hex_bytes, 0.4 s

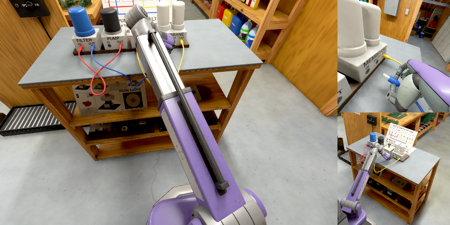R -19 369 706, -7 91 40, 99 0 17, 0, tips 19 36 103, 20 59 104, 7 33 70, -8 28 64, -17 31 56. Base. Camera 1261, 0 76 65, 100 0 0

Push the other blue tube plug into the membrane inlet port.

80F80582A800800800FFF800800800800800800800800800800800800800800800800800800
